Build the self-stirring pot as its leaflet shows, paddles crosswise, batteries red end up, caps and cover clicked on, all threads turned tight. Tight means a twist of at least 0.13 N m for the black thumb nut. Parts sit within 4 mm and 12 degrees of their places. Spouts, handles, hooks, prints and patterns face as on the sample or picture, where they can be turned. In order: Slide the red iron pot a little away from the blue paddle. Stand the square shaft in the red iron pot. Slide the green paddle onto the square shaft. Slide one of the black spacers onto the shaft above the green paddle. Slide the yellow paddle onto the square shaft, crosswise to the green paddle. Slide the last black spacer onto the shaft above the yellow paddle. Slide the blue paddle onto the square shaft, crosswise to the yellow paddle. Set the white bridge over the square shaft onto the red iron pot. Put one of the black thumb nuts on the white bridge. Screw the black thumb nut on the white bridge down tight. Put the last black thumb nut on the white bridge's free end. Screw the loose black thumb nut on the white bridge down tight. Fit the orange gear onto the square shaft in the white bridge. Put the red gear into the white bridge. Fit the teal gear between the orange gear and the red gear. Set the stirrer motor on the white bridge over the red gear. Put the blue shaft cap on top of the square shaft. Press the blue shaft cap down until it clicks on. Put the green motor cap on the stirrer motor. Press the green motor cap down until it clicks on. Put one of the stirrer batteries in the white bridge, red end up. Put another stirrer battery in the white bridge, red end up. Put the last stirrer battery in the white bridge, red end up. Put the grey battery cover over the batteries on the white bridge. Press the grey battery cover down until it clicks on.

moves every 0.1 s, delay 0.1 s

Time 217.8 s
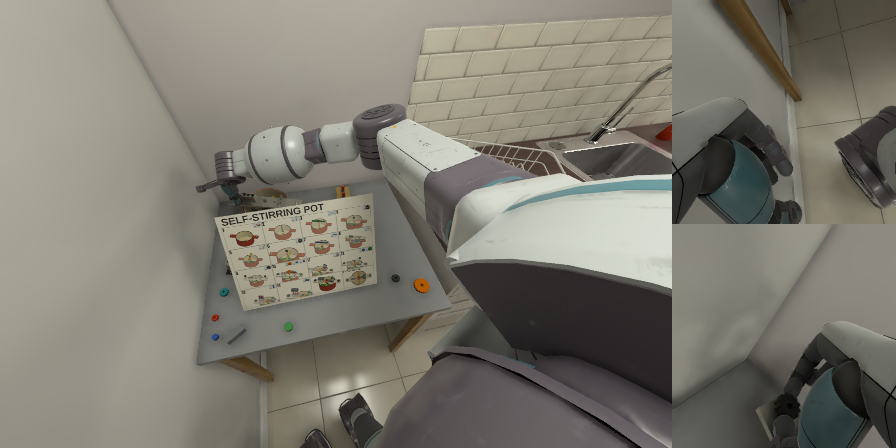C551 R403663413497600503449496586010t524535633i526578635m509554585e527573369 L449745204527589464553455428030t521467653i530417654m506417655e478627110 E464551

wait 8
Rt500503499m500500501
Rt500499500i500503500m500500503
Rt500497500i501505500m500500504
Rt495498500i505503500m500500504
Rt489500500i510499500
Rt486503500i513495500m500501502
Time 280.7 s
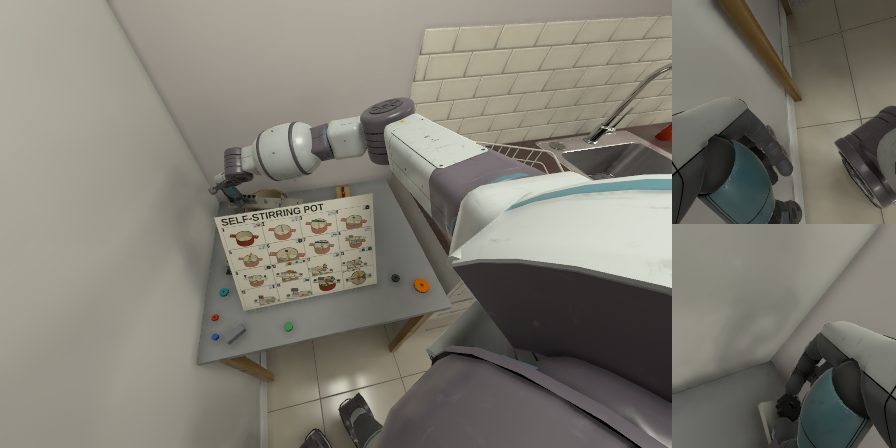C551 R404663410498600502427497568016t524533633i526584635m509555593e531570371 L449745204527589464553455428030t521467653i530417654m506417655e478627111 E464551

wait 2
Rt500501500i500499500
Rt500505500i501495500
hold
Rt500501500i501495500
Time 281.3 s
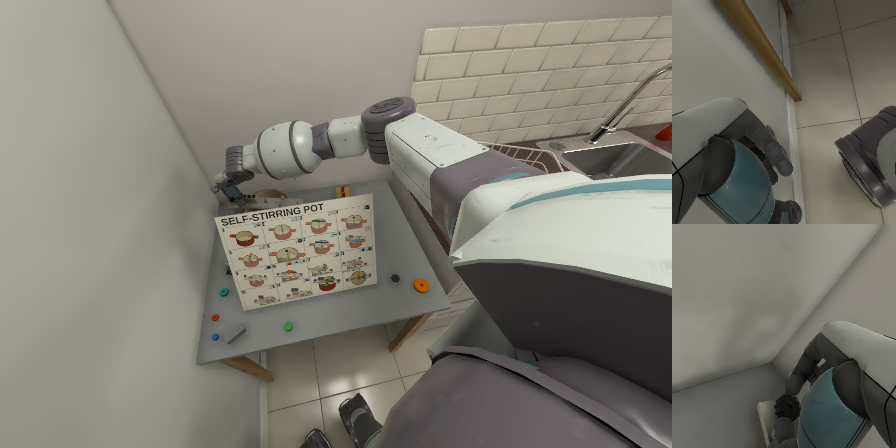C551 R404663410497600501426497567014t524534633i526582635m509555593e531570371 L449745205527589464553455428030t521467653i530417654m506417655e478627111 E464551

R500500500t500498500i500495500
Ri499500500
Rt500504498i500497498m500500499
Rt501509497i502493496m500499496
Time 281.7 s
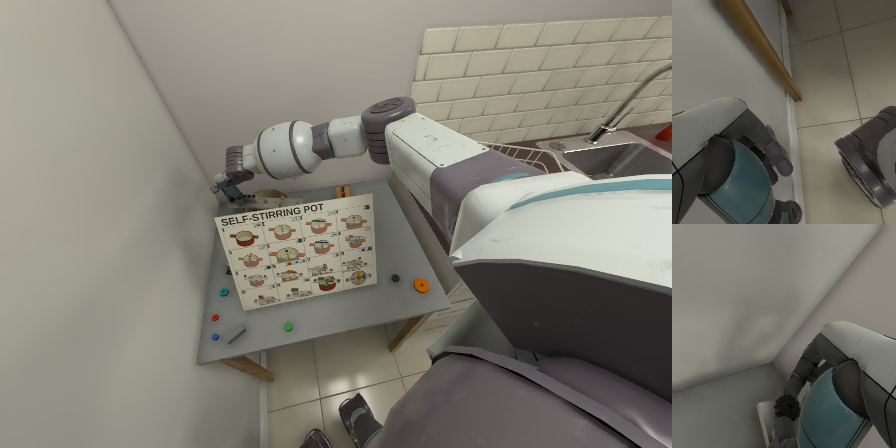C551 R404663410497600501426497567012t524534633i526578635m509555593e531570371 L449745205527589464553455428030t521467653i530417654m506417655e478627110 E464551

Rt501512496i502489495
Rm500500496
Rt501511496i502489495m500500496
Rm500500496
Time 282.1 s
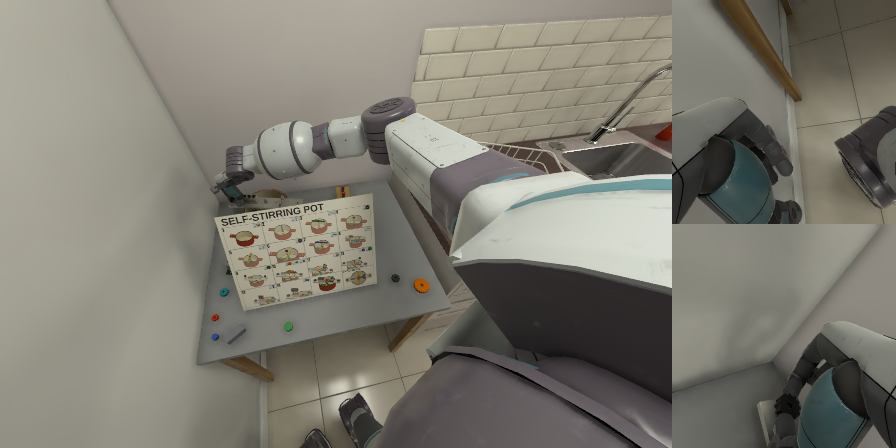C551 R404663410497600501426497567008t524537633i527576634m509554588e531570371 L449745204527589464553455428030t521467653i530417654m506417655e478627110 E464551

Rt501511496m500500496
Rm500500496
hold
Rm500500496
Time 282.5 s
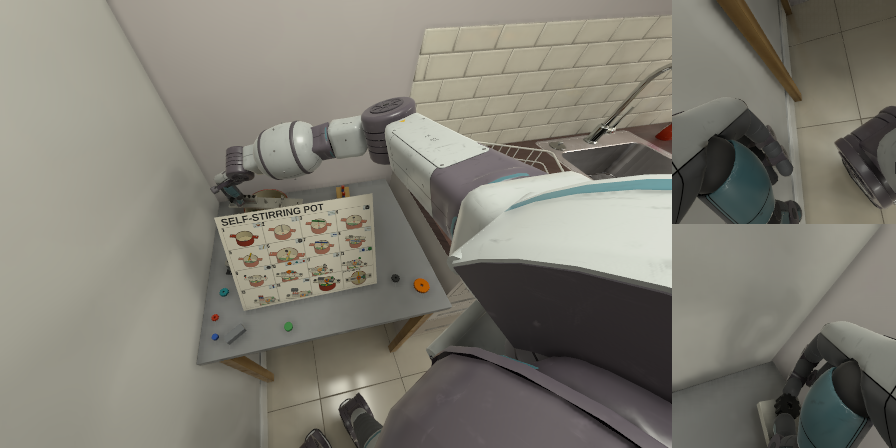C551 R404663410497600501426497567008t525537633i527576634m509554583e531570371 L449745205527589464553455428030t521467653i530417654m506417655e478627110 E464551

hold
hold
R500500500500502500500m500502499
R500500500500505500500
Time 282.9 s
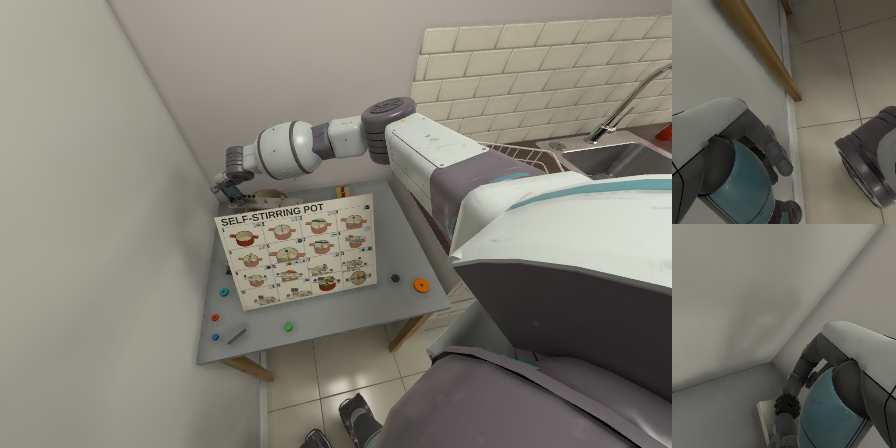C551 R404663410497600501426497568008t525537633i527576634m509554579e531570371 L449745205527589464553455428030t521467653i530417654m506417655e478627110 E464551

R500500500501507500500
R500500500501508500500
R500500500500507500500
R500500500500507500500
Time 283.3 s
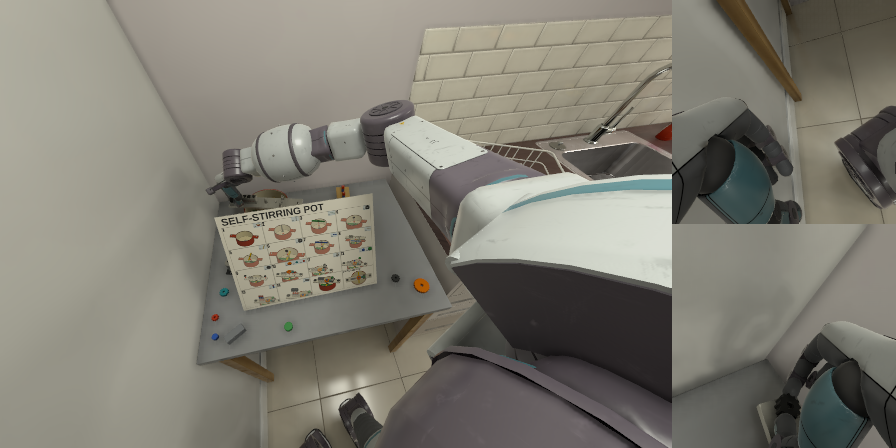C551 R404663410497600502434496575009t524537633i527576634m509556579e531571370 L449745205527589464553455428030t521467653i530417654m506417655e478627111 E464551

R500500500500507500500
R500500500500507500500
R500500500500508499500e495499500
R501500500500508499500
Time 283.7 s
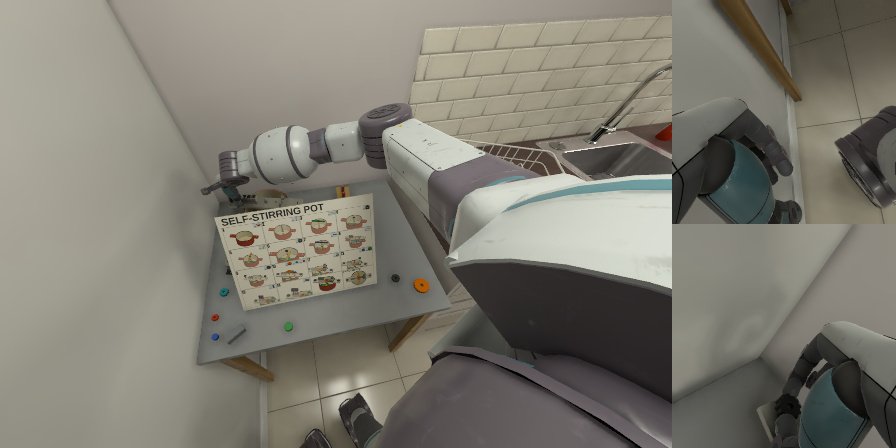C551 R404663410497600502441497581009t522537633i527576634m509556579e530573370 L449745204527589464553455428030t521467653i530417654m506417655e478627110 E464551

R501500500500506500500
R501499501500504500500
R501500500500503500500
Rt505511496i501489496
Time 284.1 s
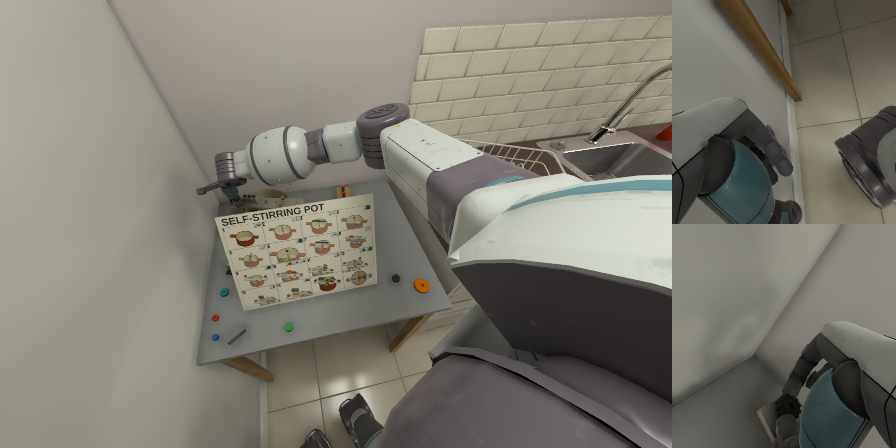C551 R404662409498600502447497585008t522537633i527576634m509556579e529572370 L449744204527589464553455428030t521467653i530417654m506417655e478627110 E464551

R500500500500503500500
R501500500500503500500
R501500500500503500500
R501500500500503500500
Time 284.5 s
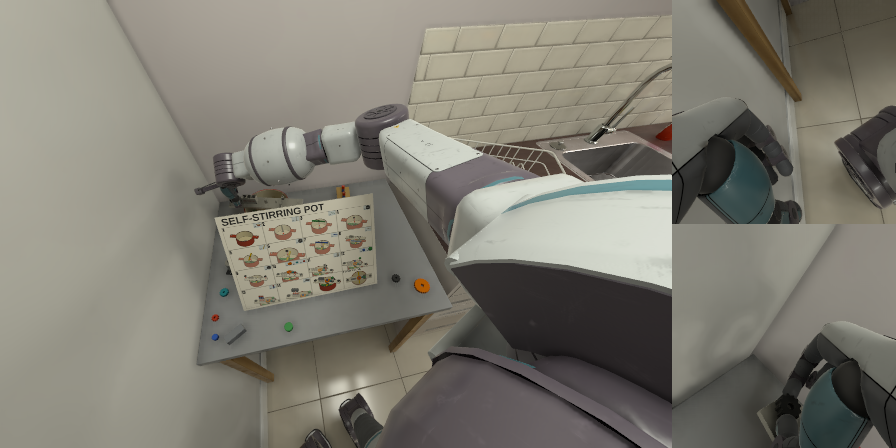C551 R404662409498600502450497587008t522537633i527576635m509556579e528573369 L449745204527589464553455428030t521467653i530417654m506417655e478627110 E464551

R500500500500500500500
hold
hold
hold
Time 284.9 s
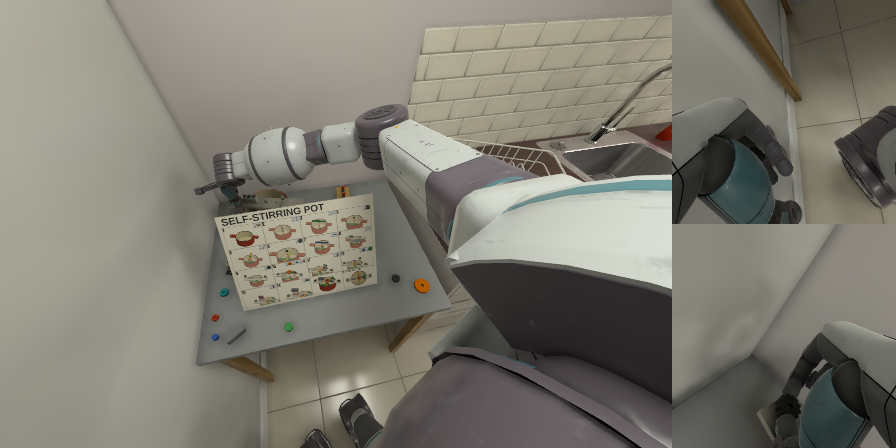C551 R404662409498600502450497587009t522537633i527576635m509556579e528573369 L449744204527589464553455428030t521467653i530417654m506417655e478627110 E464551

hold
R501500500500503500500
R501500500500505500500t506512495
R501500500500506500500
R500500500500506500500
R500500500500505500500
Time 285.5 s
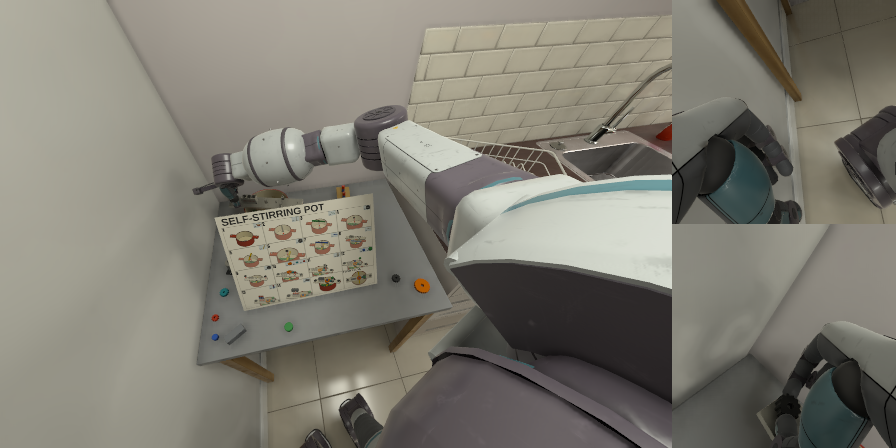C551 R404662409498600502454497589009t523537633i527576635m509556579e528573369 L449744204527589464553455428030t521467653i530417654m506417655e478627110 E464551

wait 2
R500499500t504509497i501492497
Rt501503499i500497499
Rt500499500i500500499
Ri500501500
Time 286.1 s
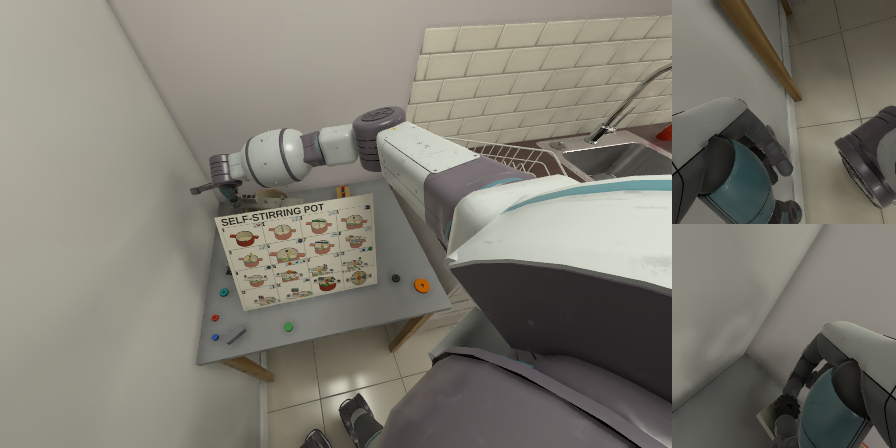C551 R404662409498600503458497590010t522536633i527576635m509556579e527574369 L449744204527589464553455428030t521467653i530417654m506417655e478627110 E464551

Rt501499500
Ri500501500
Rt501497500i500503500
Rt501494501i499507500m500499504
Rt502495500m500498508
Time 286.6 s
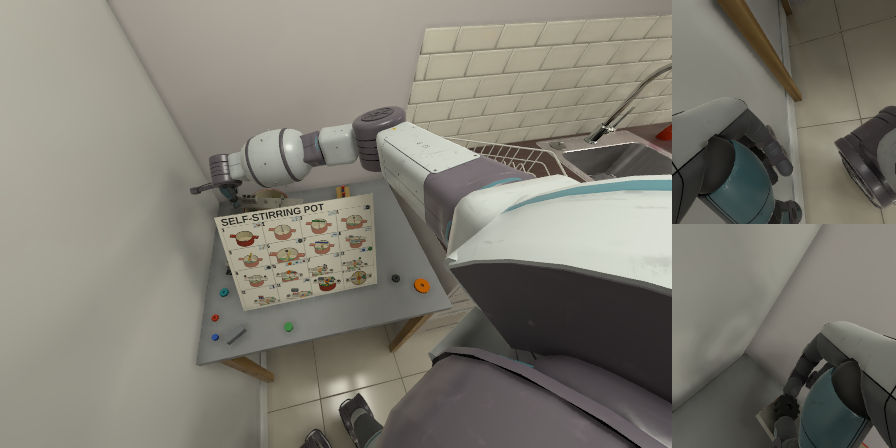C551 R404662409498600503458497591013t522534633i527579635m509556579e527574369 L449744204527589464553455428030t521467653i530417654m506417655e478627110 E464551

Rt501499500i499502500m500498509
Rt501500500i500502500m500500508
Rt500501500i500501500m500500506
hold
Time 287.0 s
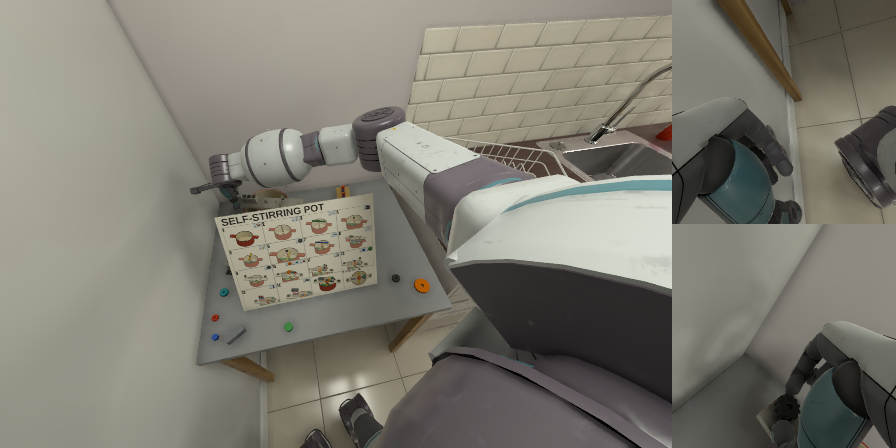C551 R404662409498600503458497591018t524530634i526584635m509554589e527574369 L449744204527589464553455428030t521467653i530417654m506417655e478627110 E464551

R500499500
R500492500
R502484499
R509475495e514485506
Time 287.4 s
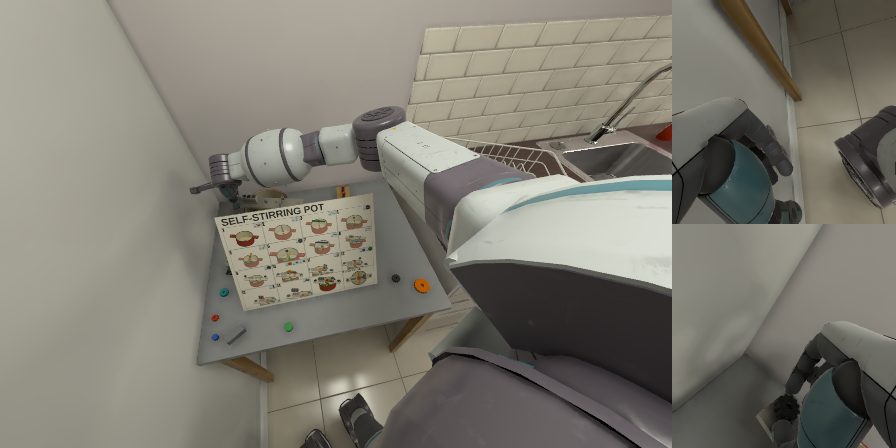C551 R404661409498600502458497591019t524531634i526585635m509554592e527573369 L449744204527589463553455428030t521467653i530417654m506417655e478627110 E464551

R518471489500499500500e523481508
R527464485500496500500m500500501e535478509
R532460482499492500500e543477509
R535457482499488500500e549475507
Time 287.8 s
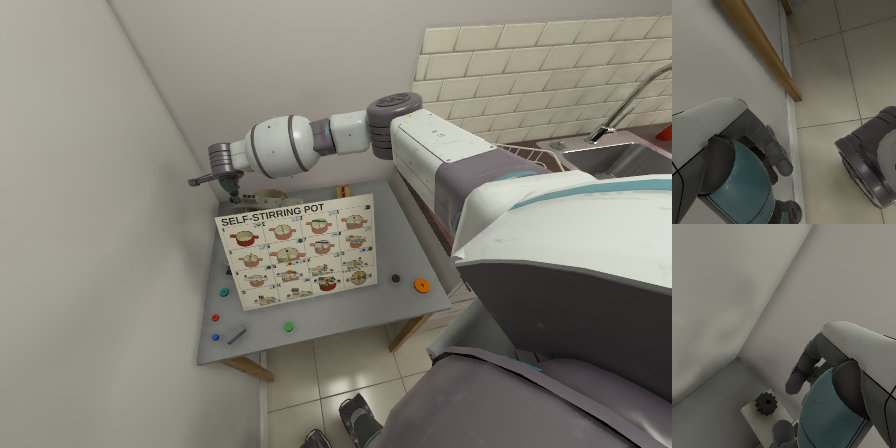C551 R411650405498600503456496590019t524531634i526585635m509554592e536567372 L449745204527589464553455428030t521467653i530417654m506417655e478627110 E464551

R536460481499484499500e551475505
R537464481499482499500e552476501
R537471481499481499500e552480498
R537475482499481500500e551482495
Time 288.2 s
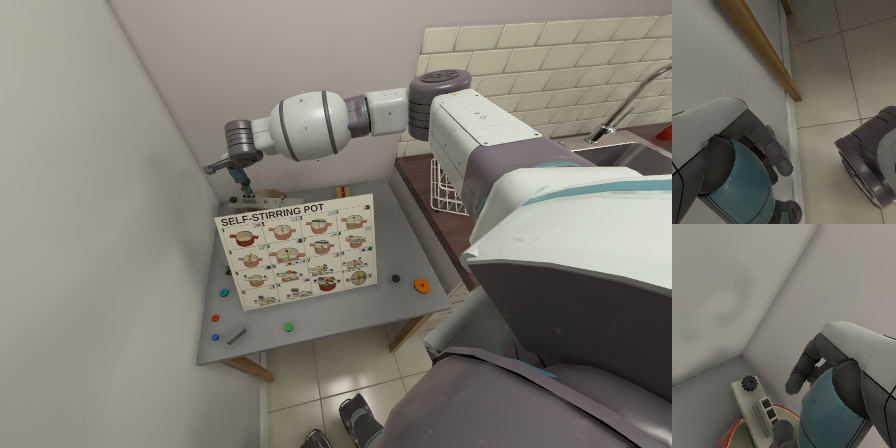C551 R425633397498600503439496579019t524531634i526585635m509554593e557557374 L449745204527589464553455428030t521467653i530417654m506417655e478627110 E464551

R538480482499480500500e550484493
R538483483499480500500e548486491
R537485483499481500500e546487490
R537488483499481500500
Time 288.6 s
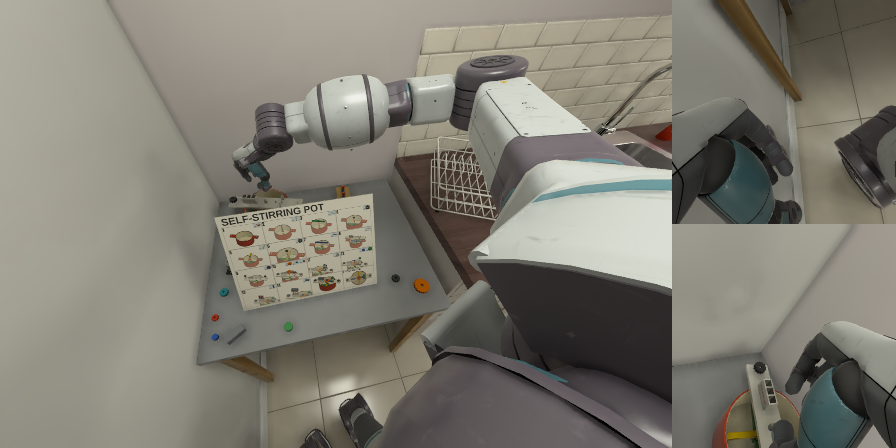C551 R440624390497600502420496559019t524531634i526585635m509554593e577550371 L449745204527589464553455428030t521467653i530417654m506417655e478627110 E464551

R538489483499481500500
R538489484499481500500
R539490483499481499500
R539490482499480499500
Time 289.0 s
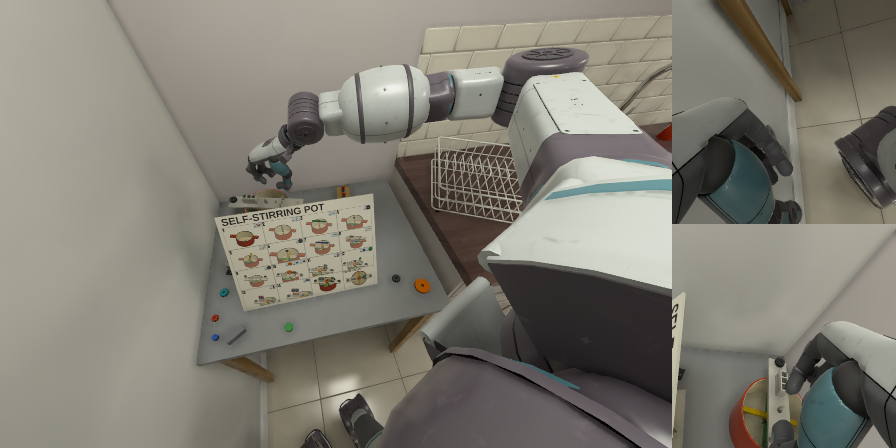C551 R456619382496600502407496536019t524531634i526585635m509554593e595546365 L449744204527589464553455428030t521467653i530417654m506417655e478627110 E464551

R540489482499480500500
R542489482499481500500e538494478
R545489480499481500500e538494476
R548487479499482500500
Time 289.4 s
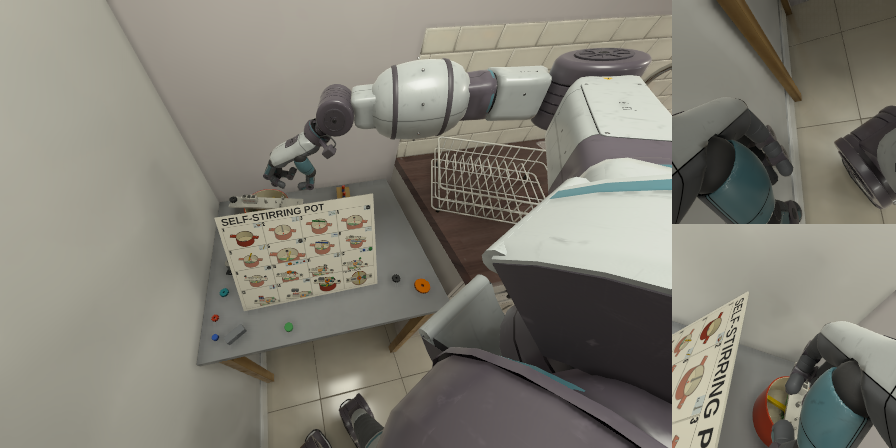C551 R472615374497600501400497509019t524531634i526585635m509554593e611544357 L449744204527589464553455428030t521467653i530417654m506417655e478627110 E464551

R550489477499483499500
R551487477499486499500
R552487477499490499500
R552487477
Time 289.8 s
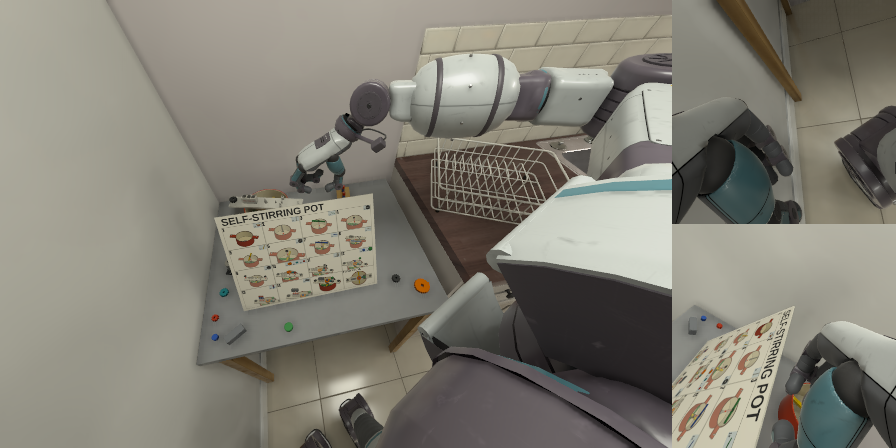C551 R492610365496600500401496486019t524531634i526585635m509554593e628543344 L449744204527589464553455428030t521467653i530417654m506417655e478627110 E464551

R552488477
R552495476
R551505477e537502448
R546520480e531503452
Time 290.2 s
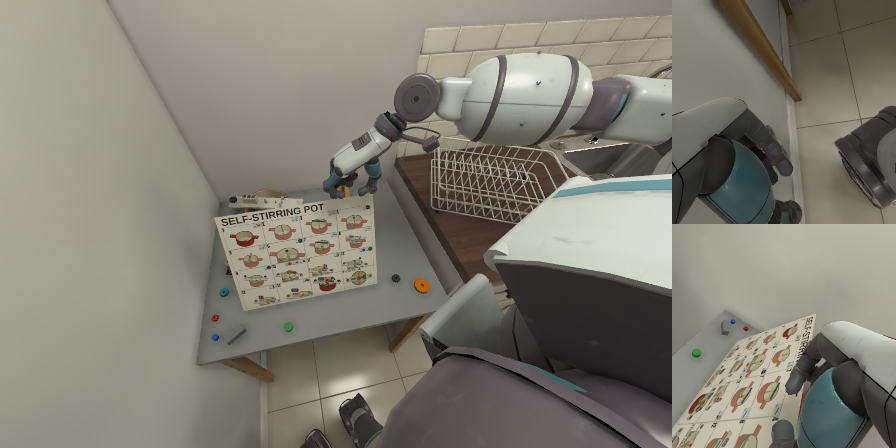C551 R513605355497600500402497482019t524531634i526585635m509554593e645543325 L449744204527589464553455428030t521467653i530417654m506417655e478627110 E464551

R541533483
R533543487
R528549489
R523551492e506501487
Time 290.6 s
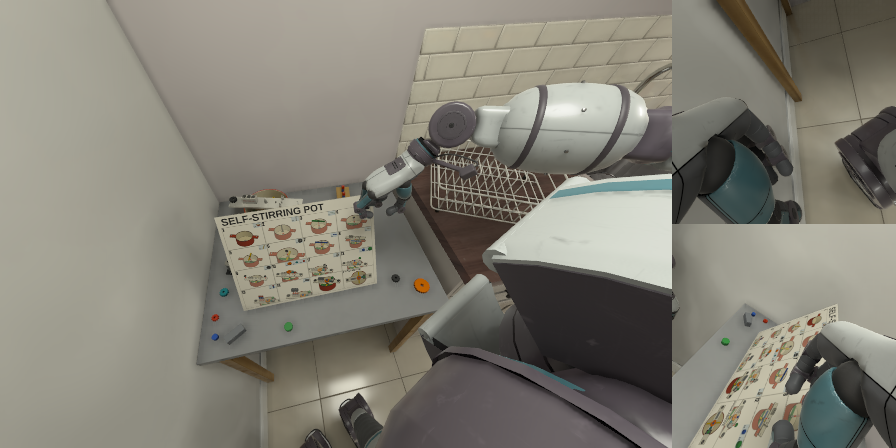C551 R530618348497600499402497482019t524531634i526585635m509554593e655543308 L449745204527589464553455428030t521467653i530417654m506417655e477627110 E464551

R521552492
R519553492
R520553492
R519553492
